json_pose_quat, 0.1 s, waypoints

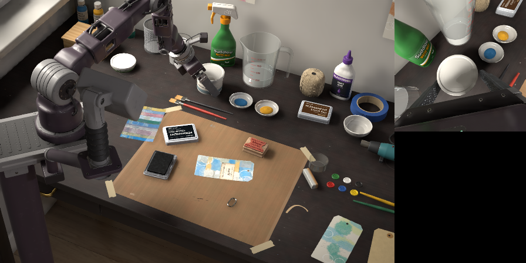R 606 290 28, 52 5 -85, 9 -100 0, 110. Camera -18 -1192 1297, 28 68 -68, 94 -35 3
{"arm": {"position": [0.606, 0.290, 0.028], "rotation": [0.012, -0.961, -0.041, -0.273], "gripper": 0.110}}

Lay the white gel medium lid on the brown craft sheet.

{"arm": {"position": [0.607, 0.289, 0.031], "rotation": [0.011, -0.962, -0.043, -0.270]}}
